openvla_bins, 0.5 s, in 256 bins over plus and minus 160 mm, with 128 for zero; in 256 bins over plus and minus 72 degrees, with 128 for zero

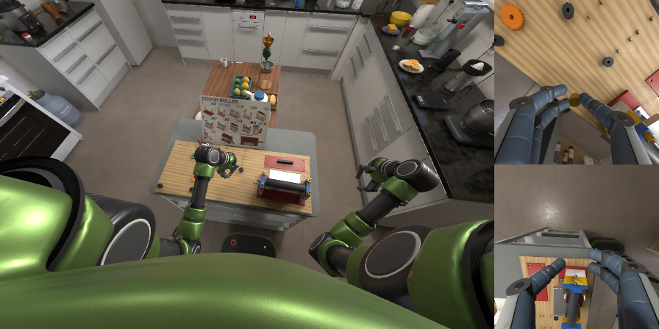R 489 76 709, 0 47 88, 0 88 -47, 32, tips 0 -25 146, 12 24 146, -12 24 147. L -89 41 839, 0 46 89, 87 -43 23, 13, tips 0 12 146, 12 -22 147, -12 -15 148. Base. Head 8 62. Camera 1825, 0 -47 -88

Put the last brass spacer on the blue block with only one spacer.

128 128 128 128 128 128 66 128 128 128 128 128 128 128 128 128 214 147 90 128 141 153 1 128 128 128 128 128 128 128 128 128 128 128 128 128 128
